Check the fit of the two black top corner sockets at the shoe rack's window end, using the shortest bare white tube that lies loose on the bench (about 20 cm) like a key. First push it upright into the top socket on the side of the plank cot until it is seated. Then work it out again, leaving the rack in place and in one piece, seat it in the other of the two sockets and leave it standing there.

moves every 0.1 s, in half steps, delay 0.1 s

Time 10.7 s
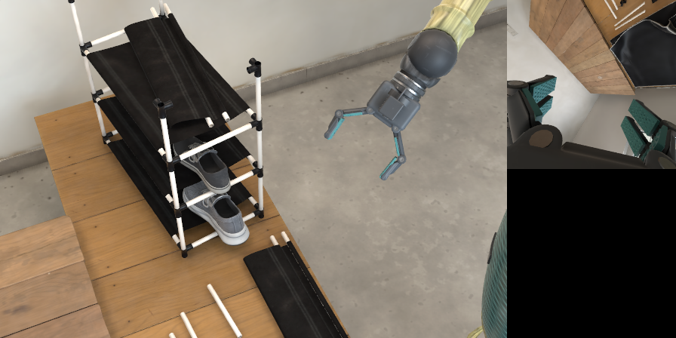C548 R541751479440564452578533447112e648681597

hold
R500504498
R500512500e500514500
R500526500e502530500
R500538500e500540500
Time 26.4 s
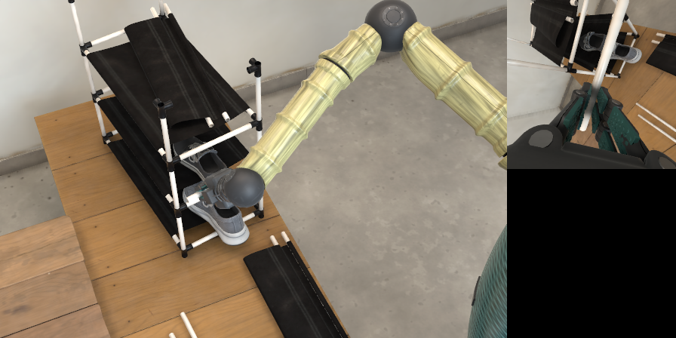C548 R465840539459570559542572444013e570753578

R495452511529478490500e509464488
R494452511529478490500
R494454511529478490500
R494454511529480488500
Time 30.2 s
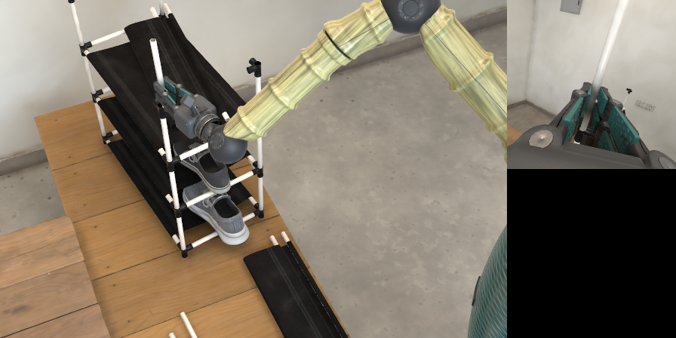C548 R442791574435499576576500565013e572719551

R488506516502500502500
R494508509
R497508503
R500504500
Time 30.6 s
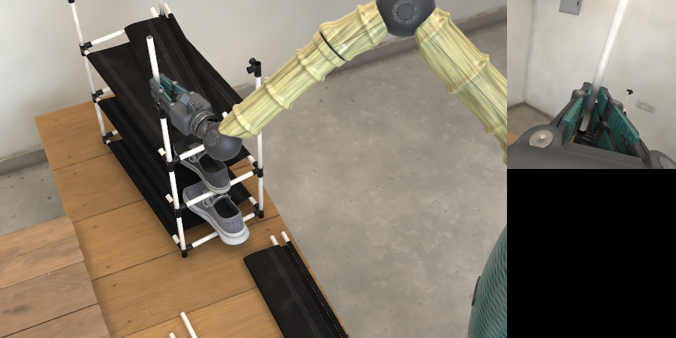C548 R439793577435498576576501565013e570722552

hold
hold
R500500498
R500502498
R500506500
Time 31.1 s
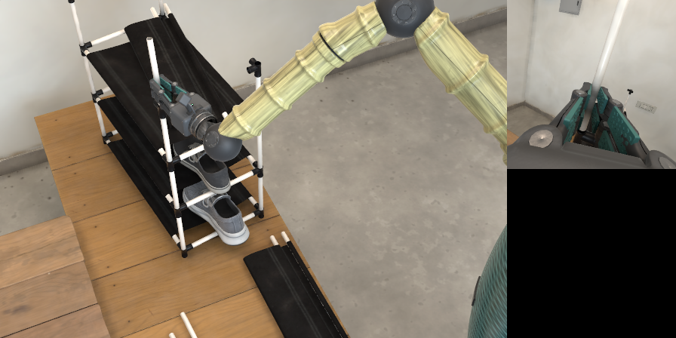C548 R439793577435498576576501565013e570722552

R500510500
R500510500
R500510498
R500516498
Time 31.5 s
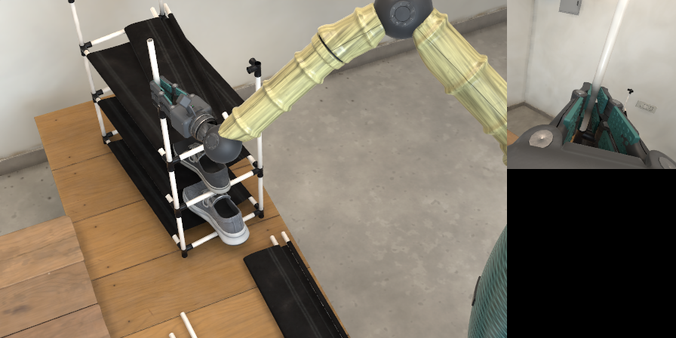C548 R440795577435497576576501565013e569723552

R500518500
R500516500
R500518500
R498520500
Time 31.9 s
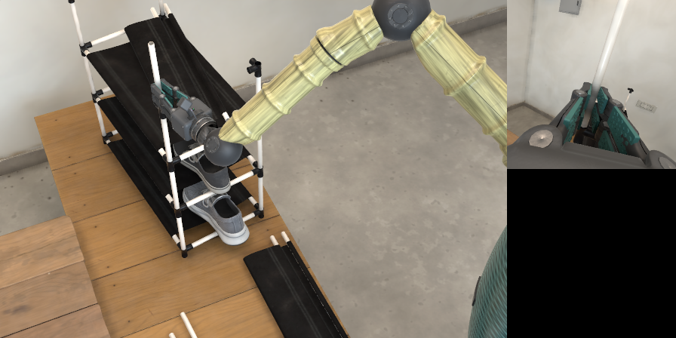C548 R440797577435497576576501565013e568724552

R498520500
R500522500
R500522500
R500526500
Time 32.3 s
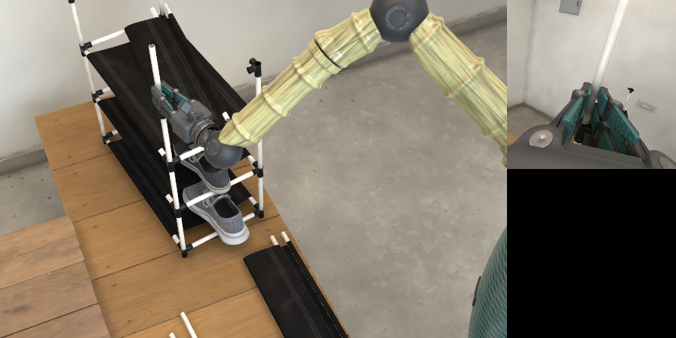C548 R440799577435496576576501565013e567725551

R498528500
R498526500
R498502502498500498500
hold
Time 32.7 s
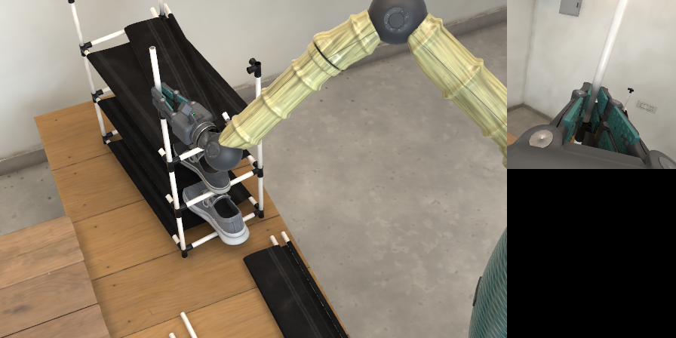C548 R440799577435495576576501565013e566726551

hold
hold
hold
hold
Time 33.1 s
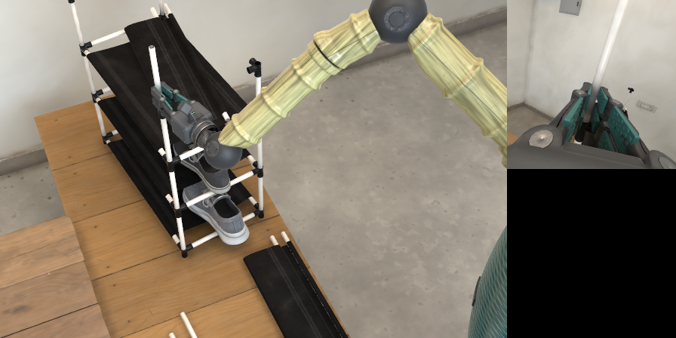C548 R439799578435496576576501565013e567725551

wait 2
R500498498498500498500
R500492498
R500488498
R502484498498498500500
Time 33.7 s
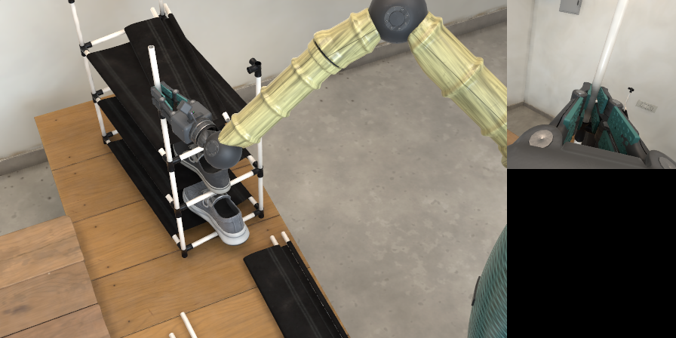C548 R439799578435496576576501565013e567725551

R502484498
hold
R501490496500496498500
hold
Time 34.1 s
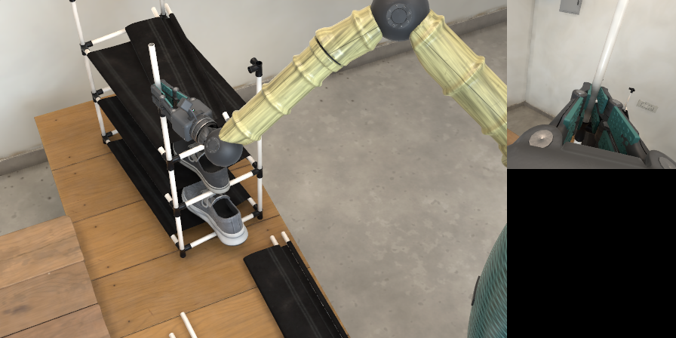C548 R439798578435497576576501565013e568724552

R503492497500496500500
hold
hold
R501494496500498498500
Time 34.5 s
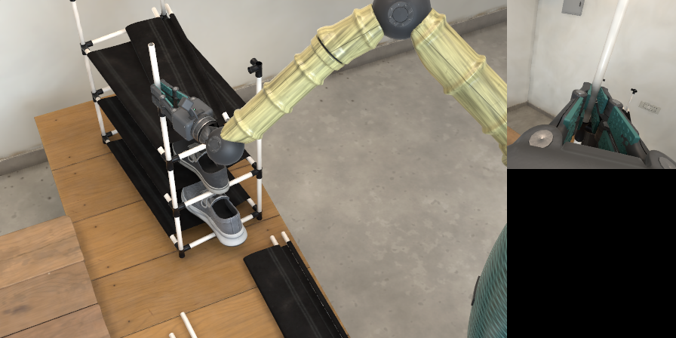C548 R439797578433497574574501567013e569724552

R502494498500496498500
hold
R502494498500496498500
hold
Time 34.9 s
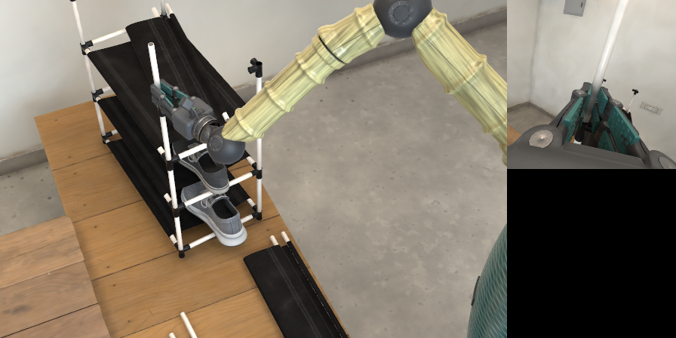C548 R439797578432497573573501568013e569723553

R503494497500498500500
R503494497500498500500
R502494498500496498500
hold
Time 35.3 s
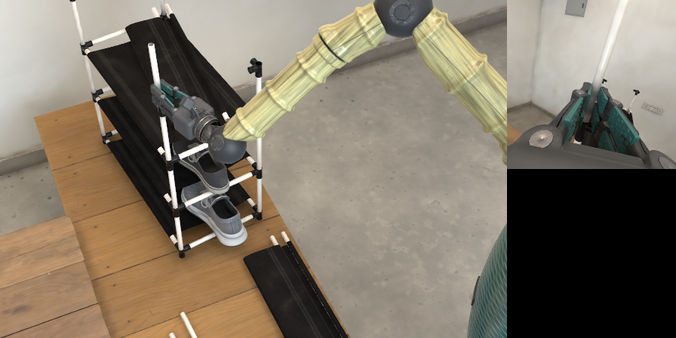C548 R439797578431497572572501569013e570723553

hold
R503494497500496500500
hold
hold
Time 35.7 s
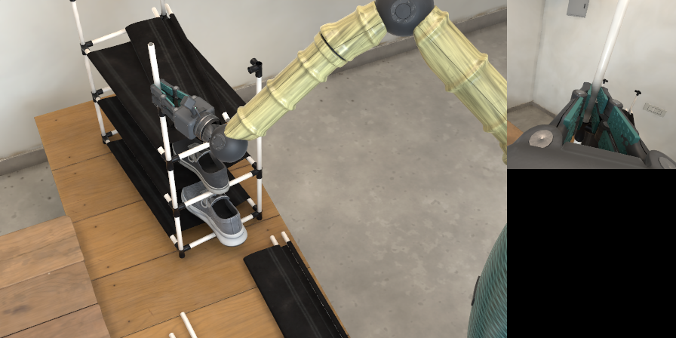C548 R439797578429497571571501571013e571723554

R500494498500498498500
R501494496500496498500
hold
hold
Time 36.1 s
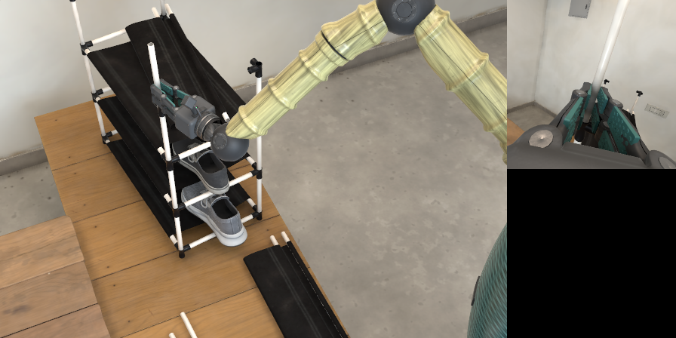C548 R439797578428497569569501572013e571723555

R502494498500496498500
hold
hold
R503494497500498500500
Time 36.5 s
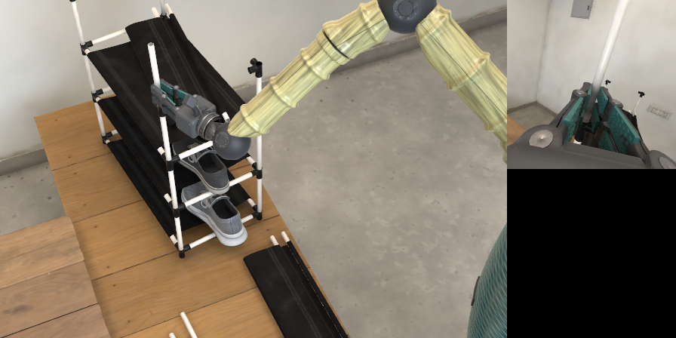C548 R440797578427497568568501573013e572722555

R501494496500496500500
R500492498500496498500
R502492498500496498500
R502494498500496498500
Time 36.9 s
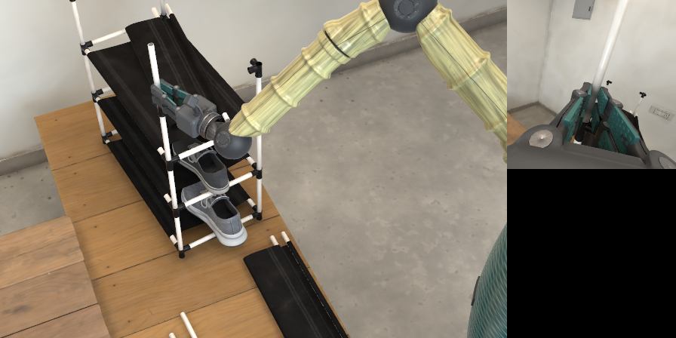C548 R439797578426497567567501574013e572722556

R502494498500496500500
R502494498500496500500
R503494497500496498500
R502492498500496498500
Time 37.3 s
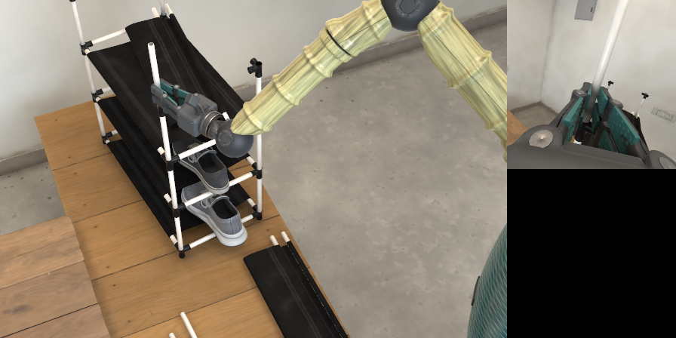C548 R440797578424497565565501576013e574722557

R502492498500496498500
R502494498500496500500
R501494496500496500500
R501494496500496498500
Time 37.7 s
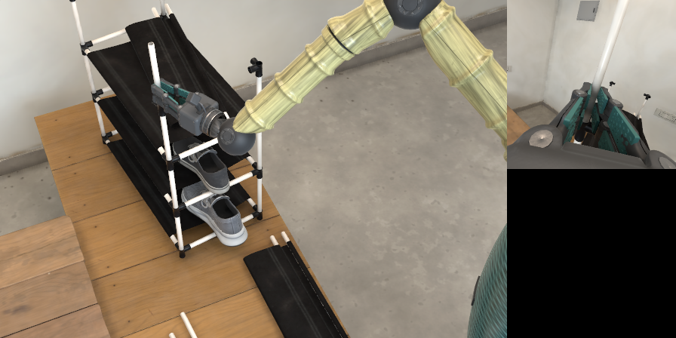C548 R440797578422497563563501578013e574722558

R503492497500496498500
R502494498500496498500
R502494498500496498500
R502494498500496500500
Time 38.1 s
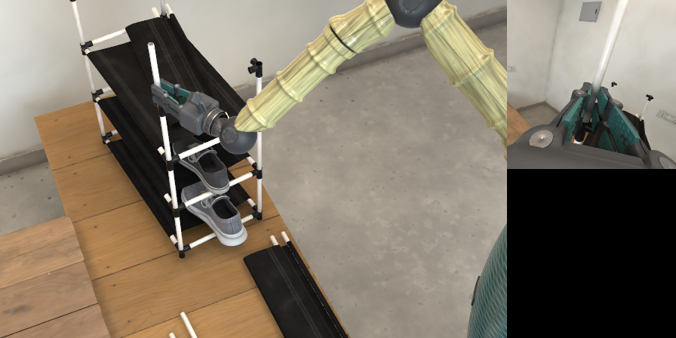C548 R440797578421497561561501579013e575722559

R503494497500496500500
R503494497500496498500
R502494498500496498500
R500494498500496500500
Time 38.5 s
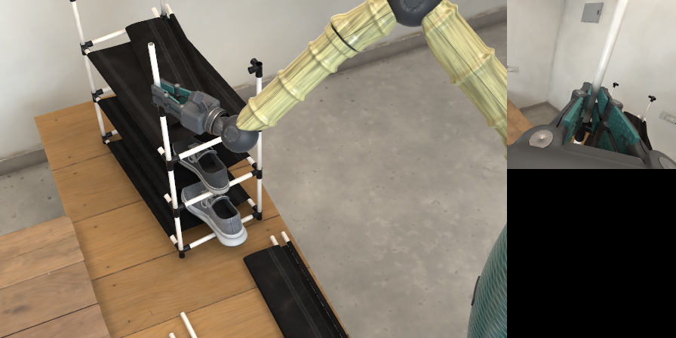C548 R440797578419497559559501581013e576722560

R500494498500496500500
R503494497500496498500
R503494497502496498500
R502494498502496498500
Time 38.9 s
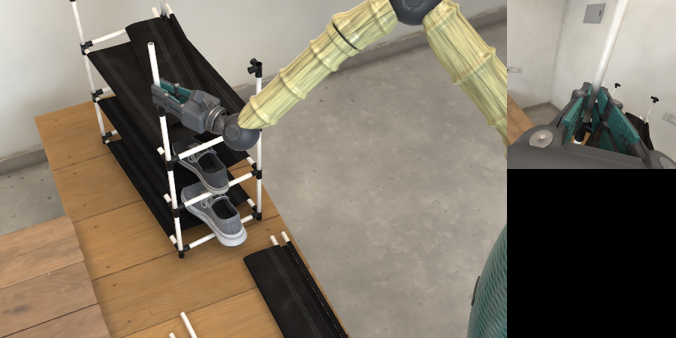C548 R440797578418497557557501582013e577722561

R500494498500496498500
R502492498500496500500
R502494498500496500500
R502494498500496498500
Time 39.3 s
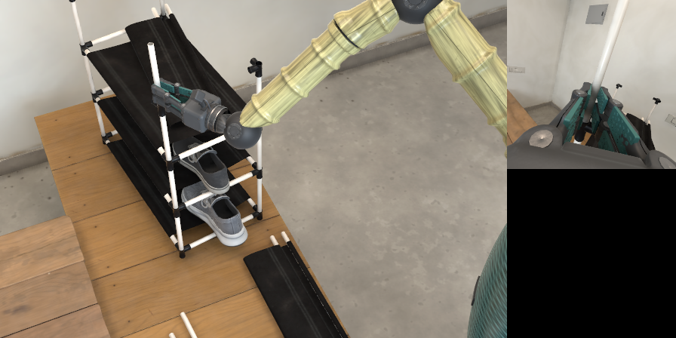C548 R440797578417497555555501583013e578722562

R500494498500496498500
hold
R502494498500496500500
hold
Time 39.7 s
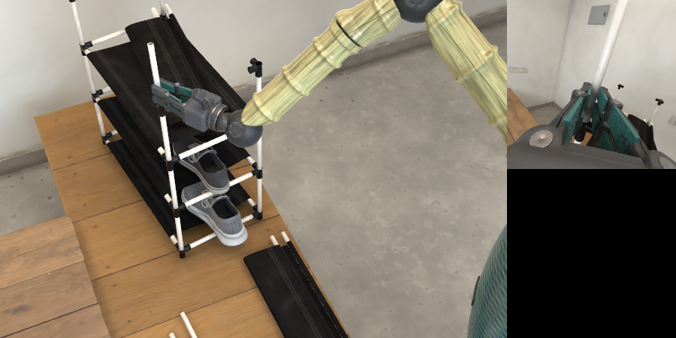C548 R440797578415497553553501585013e579722563

R502492498502496498500
R501492496502496498500
R501494496500496498500
R503494497500496498500
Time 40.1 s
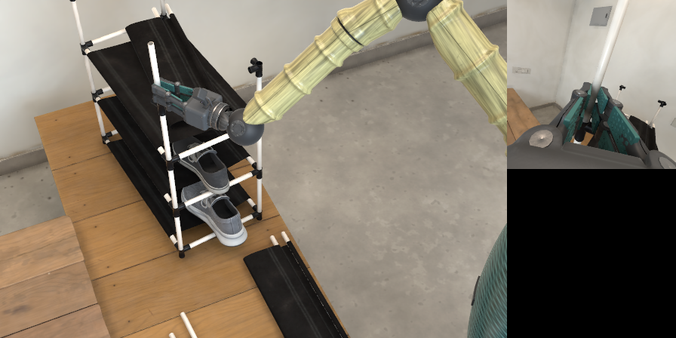C548 R440797578414497551551501586013e580722564

R502494498500496500500
R502494498500496500500
R500494498500496498500
R502494498502496498500
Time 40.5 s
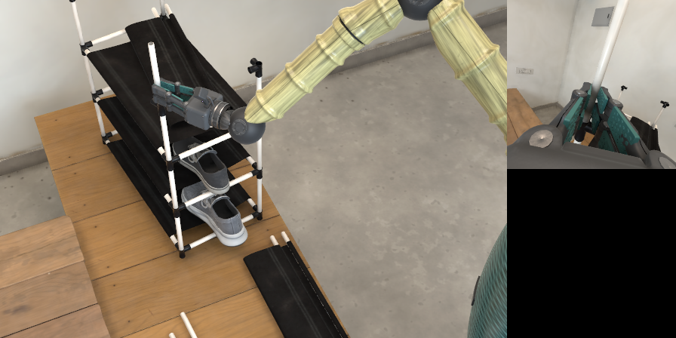C548 R440797578413497549549501587013e581722566

hold
R502494498
hold
R501494496
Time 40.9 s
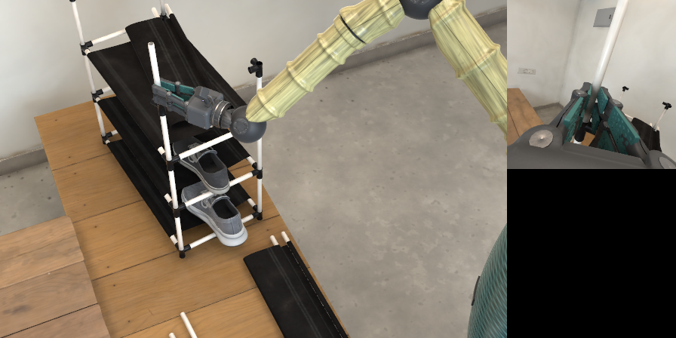C548 R440797579412497548548501588013e581722566

hold
hold
R500496498
R501500496
R501504496
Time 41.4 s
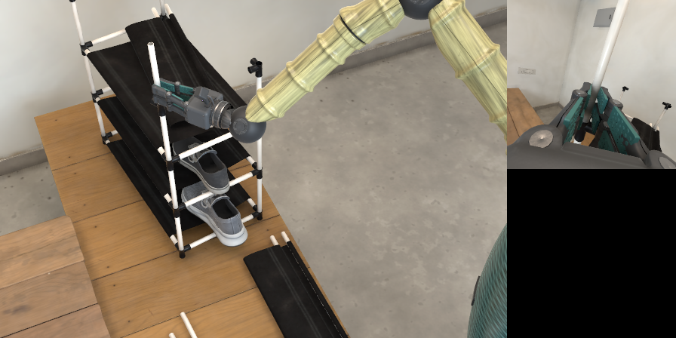C548 R440797578412497548548501588013e581722566

R501504496
R501504496
R499506496
R498508498
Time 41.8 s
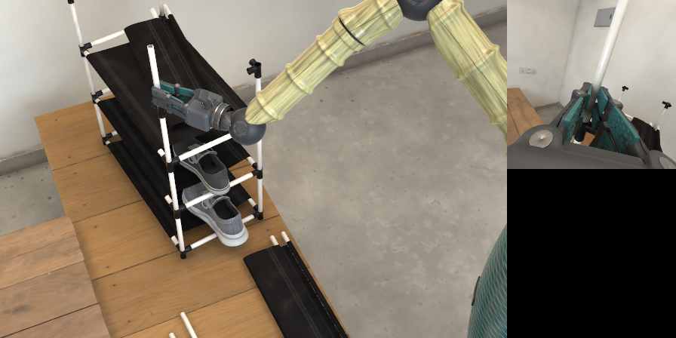C548 R440798578412497547547501588013e580723566

R500508498
hold
R500508500498502498500
hold
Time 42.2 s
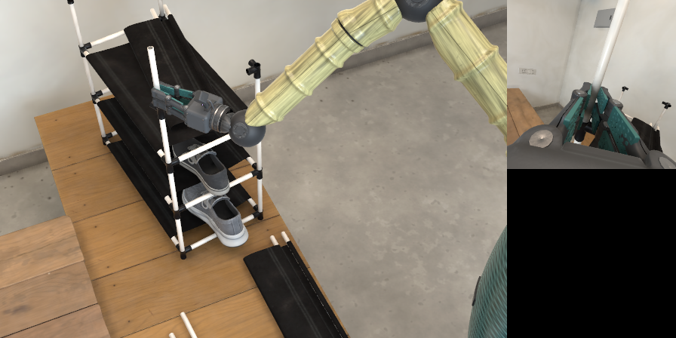C548 R439798577412496548548501588013e579723566

R500508500500504498500
R500508500500506498500
R500508500498506498500
R500508500498506498500
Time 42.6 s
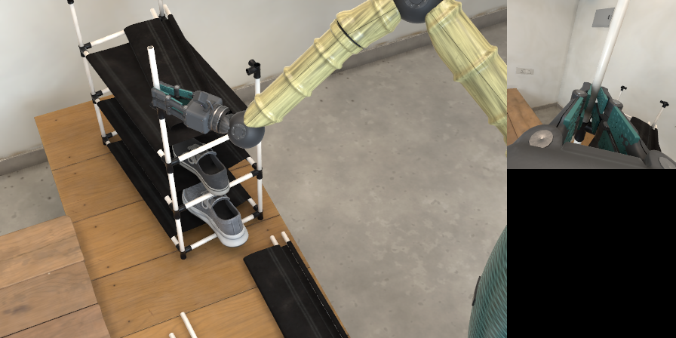C548 R439798577413496550550501587013e578723565

R500508500500506498500e495504497
hold
R500508500498504498500
R502508500498506498500
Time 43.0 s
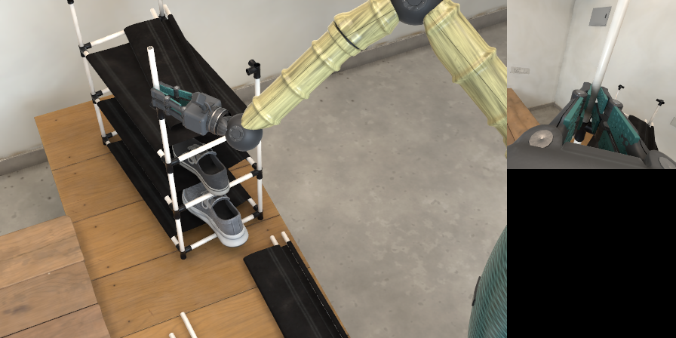C548 R439798577415496552552501585013e578724564

R500508500500506498500
R500508500500506498500
R500508500498506498500
R500508500498506498500
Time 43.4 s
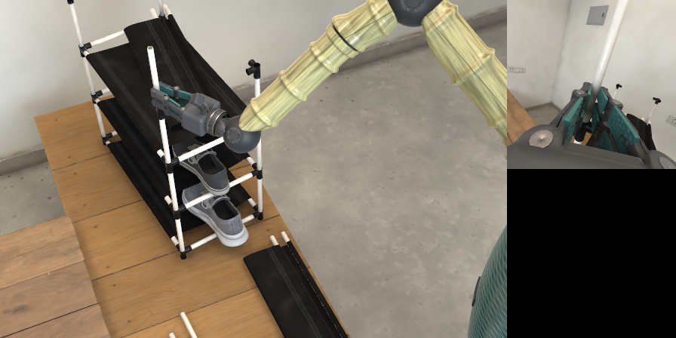C548 R439798577417496556556501583013e576723562

R500508500500506498500
R500508500500506498500
hold
R502508500500504498500
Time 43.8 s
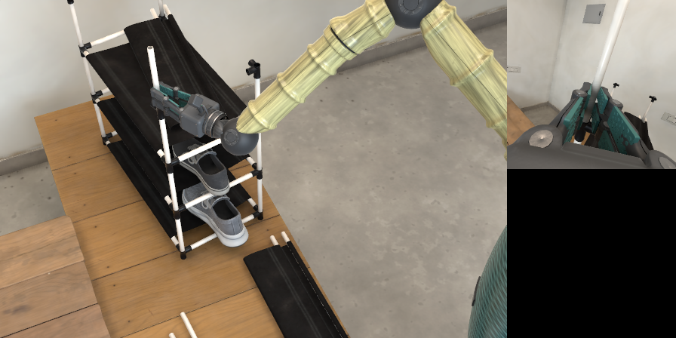C548 R439798577419496559559501581013e575723560

R502508500500506498500
R500508500498506498500
R500508500498506498500
R500508500500506498500
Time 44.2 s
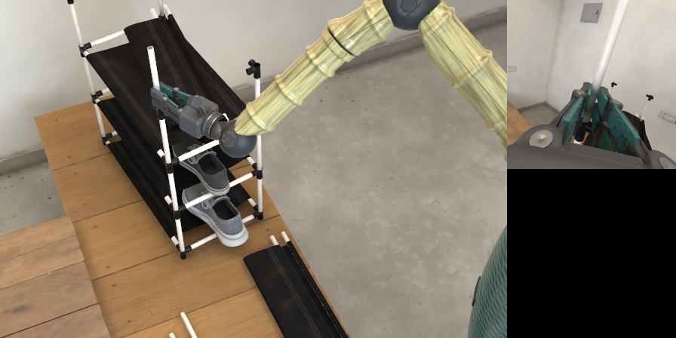C548 R439798577421496561561501579013e574723559

R500508500500506498500
R500508500500506498500
R500508500498506498500
R500508500498506498500
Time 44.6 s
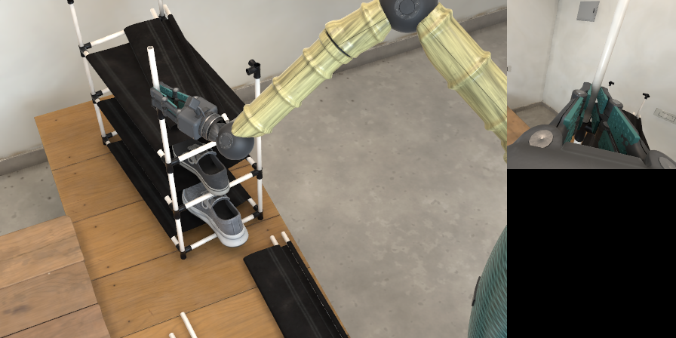C548 R439799577424496564564501576013e572724557

hold
R500508500500502498500
hold
hold
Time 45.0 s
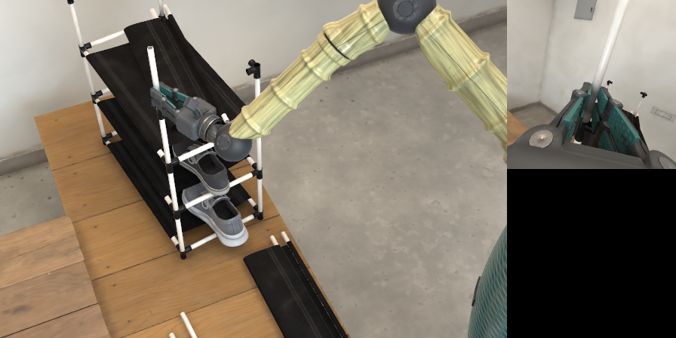C548 R439799577425496566566501575013e572724556

R502512500
R502514500
R500516500
hold
R500518500
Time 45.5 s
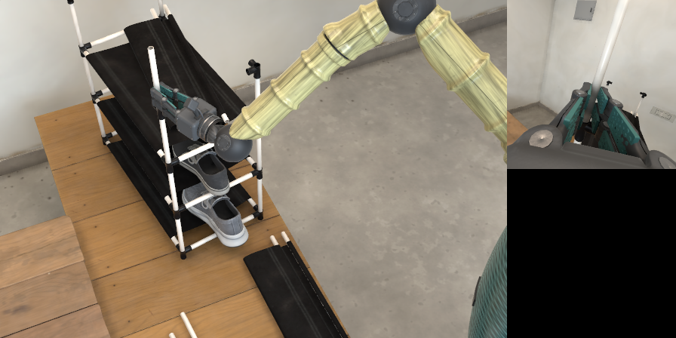C548 R439799577425496566566501575013e571724556

R500520500
hold
R500518502
hold
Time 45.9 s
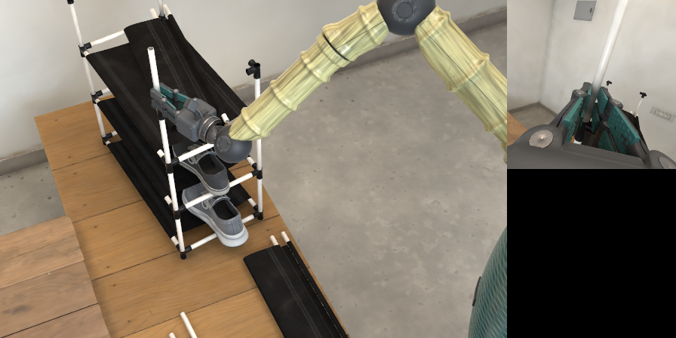C548 R439799577425496566566501575013e571724556

hold
R500512500
R500508500
R500506498
R501504496500500498500
R502504492502500498500
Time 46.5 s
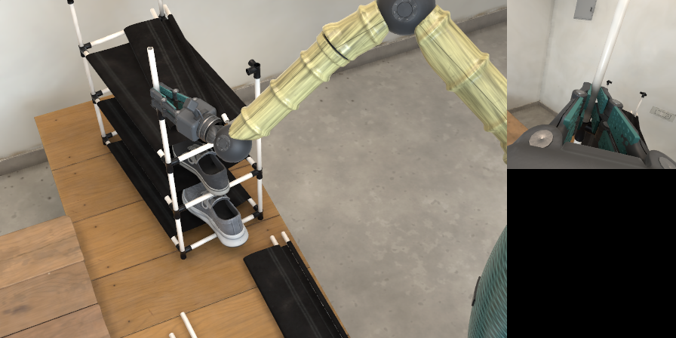C548 R439799577425496566566501575013e571724556

R502502492
R500500492502500498500
R500498492
hold
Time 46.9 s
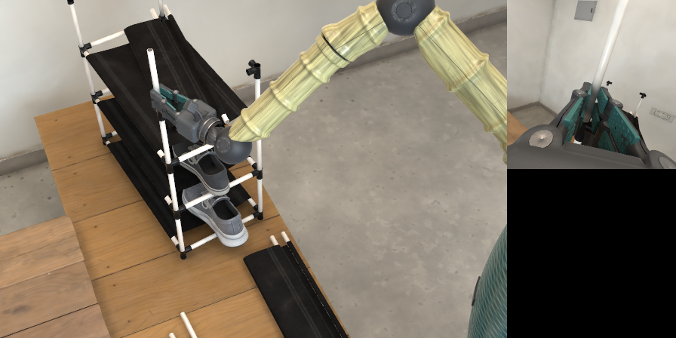C548 R439799575425496566566499575013e571724555

hold
hold
R503498495502500500500
R503496495
R503494497500500500500
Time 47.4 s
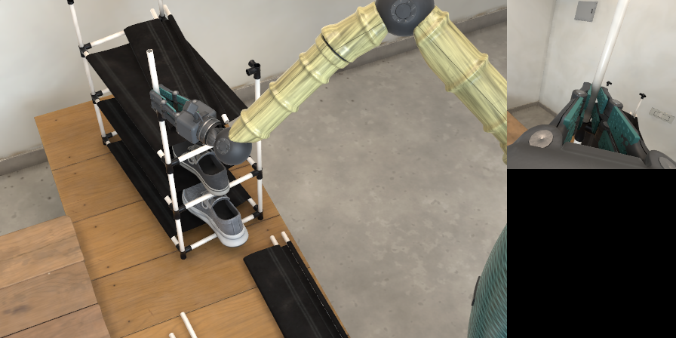C548 R439799575425495566566499575013e570723554

R502492498500500502500
R503490497
hold
hold
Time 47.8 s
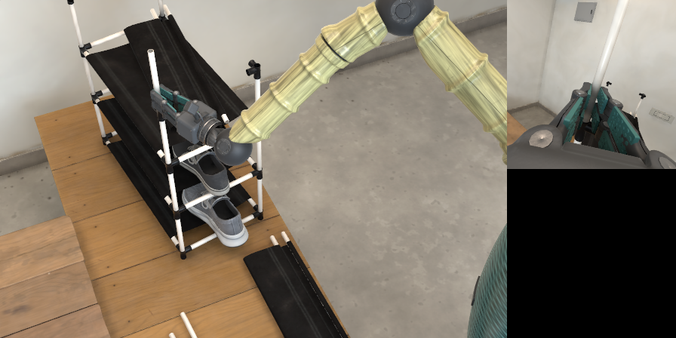C548 R439799575425495566566500575013e571723555

hold
hold
hold
hold
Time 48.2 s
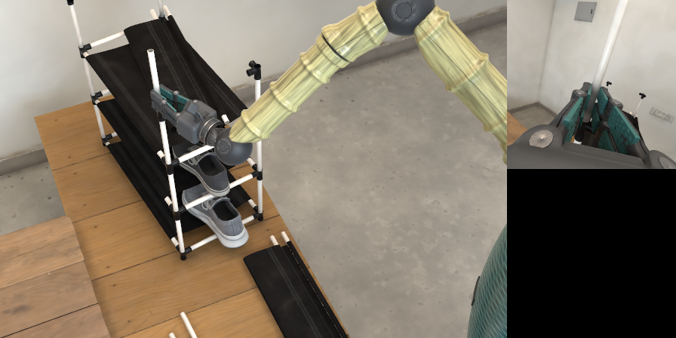C548 R439799575425495566566500575013e571723555

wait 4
R503492497
R503492497502498502500
hold
R502492498502496500500
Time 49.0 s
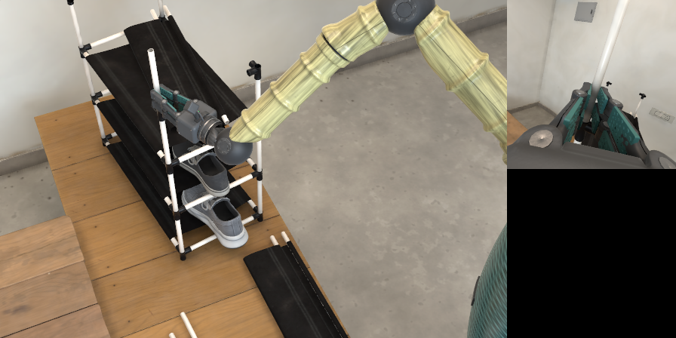C548 R439798575425495566566500575013e571723555

hold
R500494498502496500500
hold
R502492498502496500500
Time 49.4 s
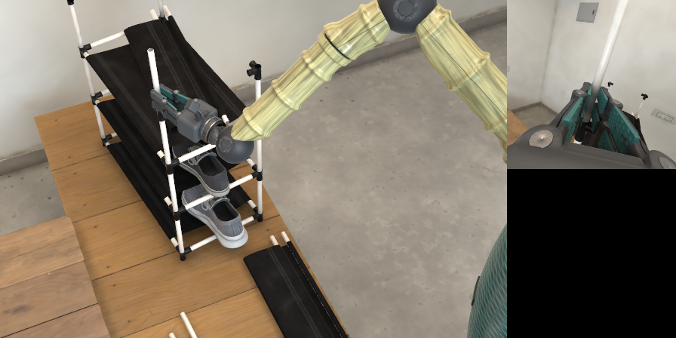C548 R439798575424495564564500577013e572723556

R503492497
R503494497502496502500
R501494496502496500500
R502494498502496500500
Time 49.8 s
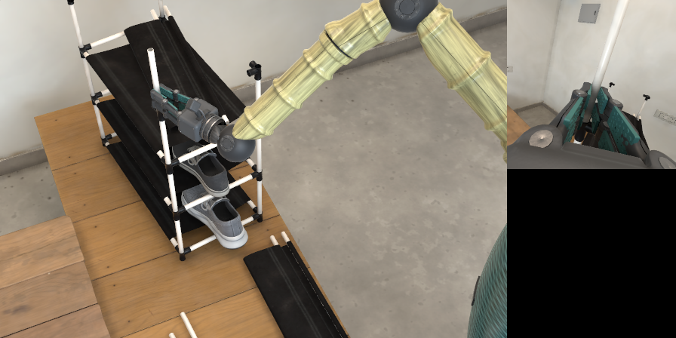C548 R439798575422495563563500578013e573722556

R502494498502496500500
R502494498502496500500
R502494498502496500500
hold
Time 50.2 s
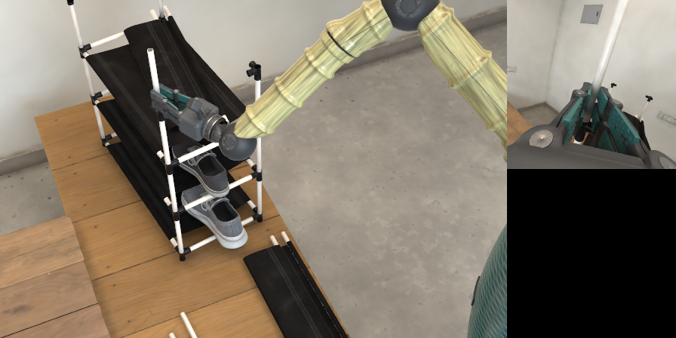C548 R439798575421496561561500579013e574722557

R502494498502496500500
R501494496
R501494496504496501500
R501494496504496501500
